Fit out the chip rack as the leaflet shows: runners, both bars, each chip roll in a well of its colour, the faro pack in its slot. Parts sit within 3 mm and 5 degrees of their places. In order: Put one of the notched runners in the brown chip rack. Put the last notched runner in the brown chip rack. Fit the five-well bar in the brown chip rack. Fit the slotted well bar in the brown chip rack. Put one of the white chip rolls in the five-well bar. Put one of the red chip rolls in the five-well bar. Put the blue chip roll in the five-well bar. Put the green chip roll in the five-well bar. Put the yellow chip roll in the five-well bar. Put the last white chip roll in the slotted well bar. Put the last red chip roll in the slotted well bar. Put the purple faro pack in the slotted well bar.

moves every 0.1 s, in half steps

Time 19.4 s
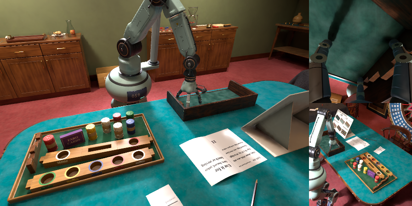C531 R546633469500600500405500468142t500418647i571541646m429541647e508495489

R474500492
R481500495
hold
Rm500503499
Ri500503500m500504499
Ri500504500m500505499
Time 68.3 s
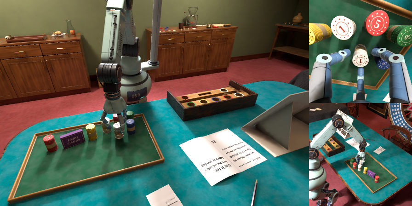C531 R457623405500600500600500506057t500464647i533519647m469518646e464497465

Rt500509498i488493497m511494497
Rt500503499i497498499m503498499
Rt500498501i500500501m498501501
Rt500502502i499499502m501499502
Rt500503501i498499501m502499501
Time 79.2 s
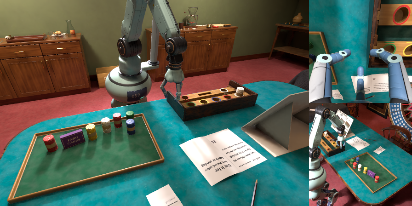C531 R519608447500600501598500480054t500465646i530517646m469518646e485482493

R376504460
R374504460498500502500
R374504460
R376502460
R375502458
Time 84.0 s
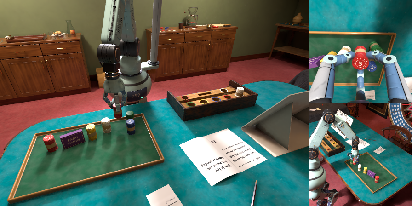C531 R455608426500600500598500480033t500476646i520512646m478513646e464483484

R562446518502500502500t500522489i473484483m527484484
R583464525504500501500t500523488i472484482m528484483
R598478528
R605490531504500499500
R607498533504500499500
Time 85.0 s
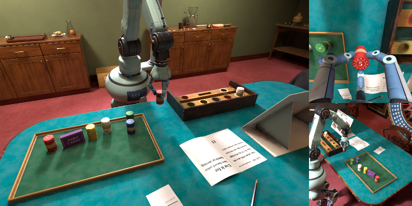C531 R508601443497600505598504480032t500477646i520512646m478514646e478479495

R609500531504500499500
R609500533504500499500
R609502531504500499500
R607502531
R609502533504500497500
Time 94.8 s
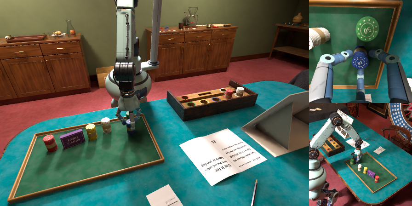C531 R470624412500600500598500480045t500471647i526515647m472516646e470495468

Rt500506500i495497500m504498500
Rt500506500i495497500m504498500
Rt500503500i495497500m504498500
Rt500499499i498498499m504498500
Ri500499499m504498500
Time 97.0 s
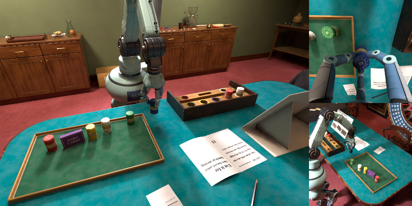C531 R498603425498600503598502480032t500478646i521512646m479513646e479484486

R597490545506500499500
R598488542504500501500
R598490542504500501500
R599490544506500499500
R598490542506500499500
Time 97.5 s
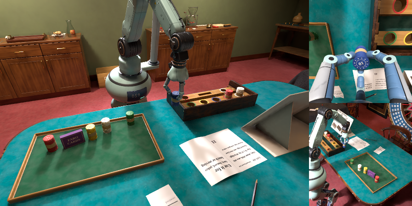C531 R527600439497600508598505480032t500478646i521512646m479513646e488485489

R598490542i468483480
R598490542504500499500
R596490543506500499500
R596490543
R598490542504500499500
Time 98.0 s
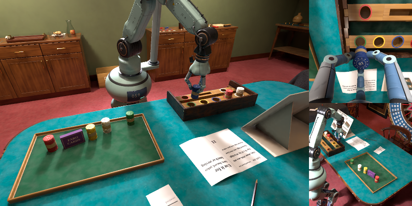C531 R551598449496599511598506480032t500478646i521513646m479513646e499489490

R599490544504500501500
R599494544504500501500
R596498543504500499500
R588508540506500499500
R577520534
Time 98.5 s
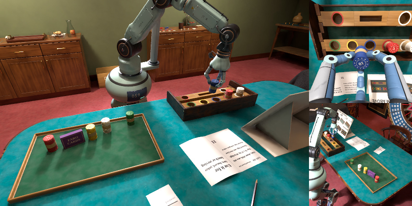C531 R580597463494599515598509480032t500478646i521512646m479513646e514499491

R552532522
R526540512
R509546505
R500544500
R500526498i468484480m530484482
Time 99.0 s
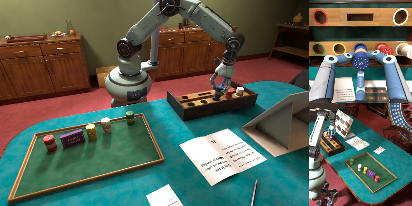C531 R587608466494599516598509480032t500478646i521512646m479513646e521506490

R500508500
hold
hold
hold
R498502500502500500500
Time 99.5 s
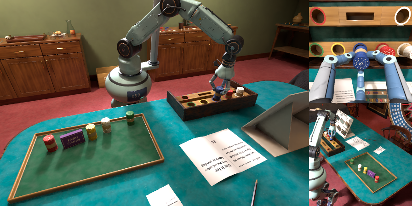C531 R587609466495599516598508480032t500478646i521513646m479513646e522507490

R496506503504500499500
R496510503
R498508500502500500500
R500506500
R501504496
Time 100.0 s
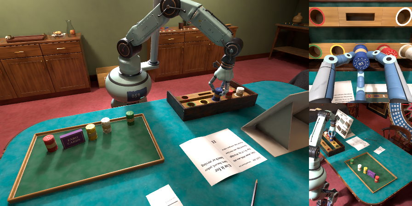C531 R587611467495598518598509480032t500478646i521513646m479513646e522508489

R503502491
R503502491i467485479m530485482
R500506498498500500500
R498510502496500499500
R499510504491500497500
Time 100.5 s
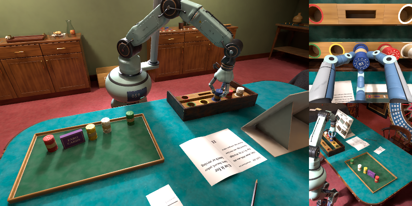C531 R587613466495599516598508480032t500478646i521513646m479514646e522508489

R499506506489500496500
R499506508487500496500
R497506509487500496500
R497508509489500496500
R499508506491500495500
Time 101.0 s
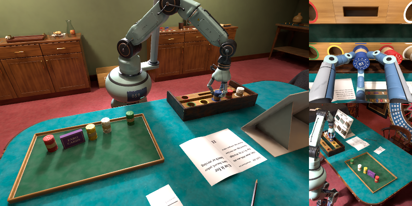C531 R586615468499600506598502480032t500478646i521513646m478514646e521505492

R499508506493500497500
R499508506493500497500m530486482
R501506504496500499500
hold
hold
Rt500521489i469485481m529486484
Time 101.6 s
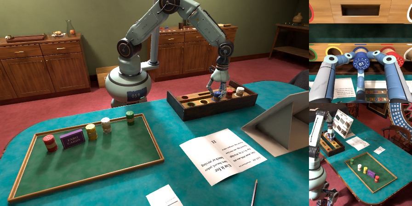C531 R586617468500600502598500480032t500479646i520514646m478514646e521503493

Rt500511496i484492493m515493494
R500498500t500499500i500500501m500500501
Rt500498500i502501500m498501500
Rt500496500i503502500m497502500
Rt500489500i508504499m492504499
Rt500488500i508504499m492504499
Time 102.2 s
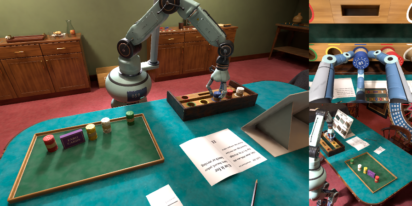C531 R586616468500600502598500480042t500473646i524516647m474516647e521503493

Rt500491501i506502500m496502500
Rt500497500m499500500
R500498500
R500482500t500501500
R498464500
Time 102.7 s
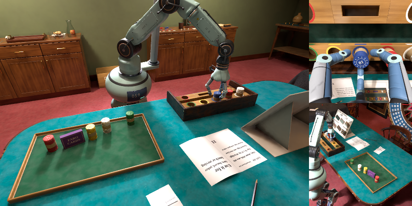C531 R586615468500600502598500480054t500465646i530518647m470518647e520503494

R483458495
R464462488
R431472477
R401482468
R382492463
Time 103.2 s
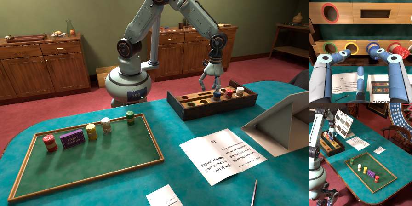C531 R572606463501600502598499480054t500465647i530518647m470518647e509493494

R376500462
R374504460498500502500
R374504460
R374504460
R373504458
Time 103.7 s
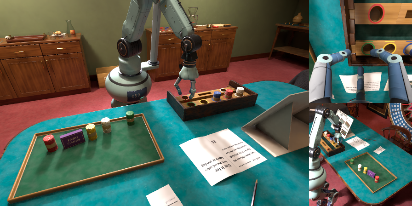C531 R538607452501600501598499480054t500465647i530518647m470518647e491484493

R373504458
R374504460
R372504461
R373504458
R373506458
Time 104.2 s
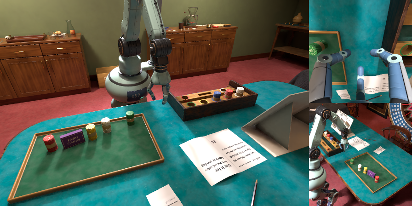C531 R503608441501600501598499480054t500465647i530518647m470518647e478481492

R375504458
R378504460498500502500
R382506463
R408504471
R436502478
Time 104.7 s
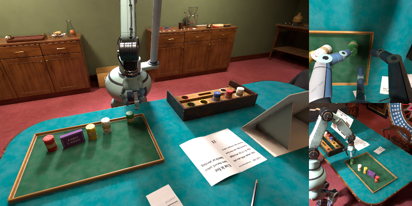C531 R472609431501600501598499480054t500465647i530518647m470518647e470481488

R465502488
R489502496
hold
hold
R500522498
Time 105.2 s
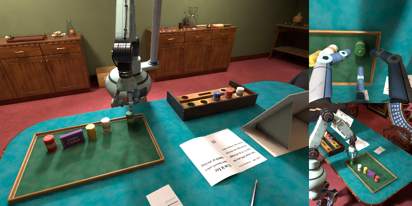C531 R468610430500600500598500480054t500465647i530518647m470518647e469482487

R500542498
R500552500
R500550500
R500540500
R500530500
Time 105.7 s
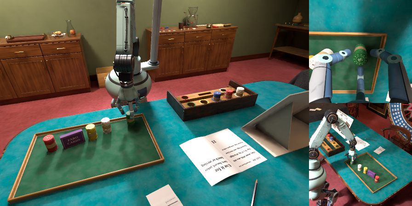C531 R468622429500600500598500480054t500465647i530518647m470518647e469487478

hold
R500504500
hold
hold
Rt500505500i495497500m504497500
hold
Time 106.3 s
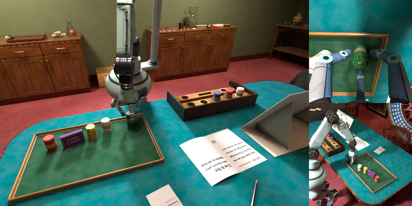C531 R468624429500600500598500480050t500468647i528517647m471517647e469488476

Rt500505500m504497500
Rt500505500i495497500m504498500
Rt500505500i495497500m504498500
Rt500505500i495497500m504498500
Rt500500499i495497500m504498500
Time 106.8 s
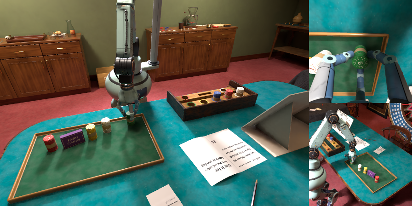C531 R468624429500600500598500480037t500474647i522513647m477513647e469488476

Rt500499500i500499500m504498500
Rt500502500i498498499m501499500
Rt500512496i486492493m512493494
Rt500519492i477487487m521488488
Rt500519492i477487487m522488488
Ri478487488
R500496500
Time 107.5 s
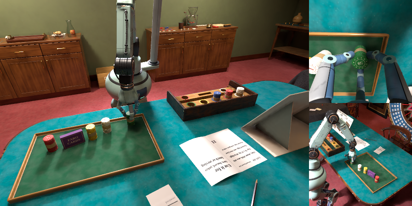C531 R468624429500600500598500480033t500475646i521512646m479512646e469488476

R500482500
R504466501
R519458505
R538456512502500502500t500519492i477486487m522487488
R564460518504500501500t500521490i474485485m525485485
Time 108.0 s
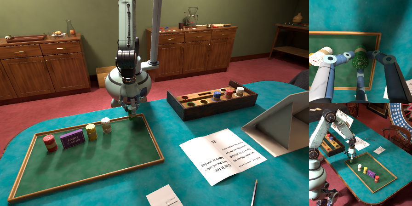C531 R470617430500600500598500480033t500475646i521512646m479513646e470484483

R587464522504500501500t500523489i472483483m528484483
R598470526506500501500t500524488i470482481m529483482
R600474528506500501500
R600478528506500501500
R602478528506500501500
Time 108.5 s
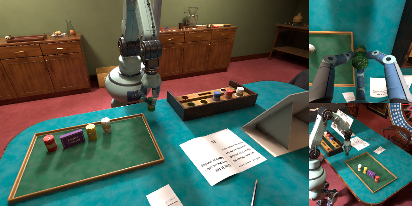C531 R497608438497600505598504480032t500476646i520512646m479512646e478482490

R602480528506500501500
R600480528506500501500
R600480528508500501500
R602480528508500499500
R602482528506500499500
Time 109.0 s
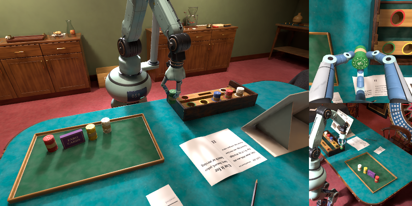C531 R522603446495599511598507480032t500476646i520512646m479512646e487484491

R600484528506502501500i472483482
R596492527506500501500
R585502522506500499500
R560518516
R534530509502500500500
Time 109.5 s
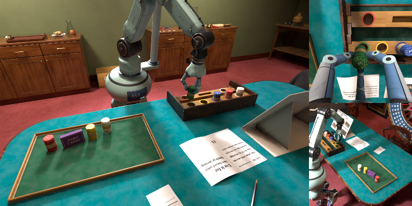C531 R547601453494599515598509480032t500476646i520512646m479512646e498489489

R513536504502500500500
R502536502
R498522500
R500508500
R500500500
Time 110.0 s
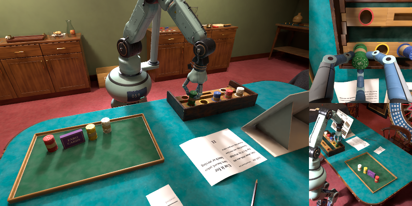C531 R549609454494598516598509480032t500476646i520512646m479512646e501493487

hold
hold
R498504500502500498500
R498508500
R498510498502500500500
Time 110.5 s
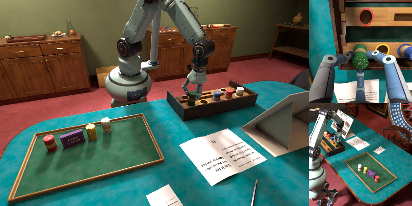C531 R549610454495598517598508480032t500476646i520512646m479512646e501493486

R500508498
R502506498
R501502494
R503500491
R501504494
